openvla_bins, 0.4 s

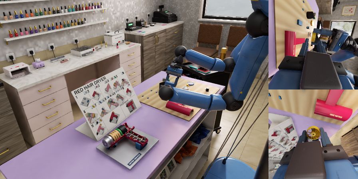R 229 -22 1260, -26 95 19, 93 30 -20, 46. L 212 -8 1201, 23 -11 97, 26 -95 -17, 32. Base. Camera 730, -4 -89 -46

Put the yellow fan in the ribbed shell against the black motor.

128 128 128 128 128 128 98 135 125 153 129 130 128 86 128 128 128
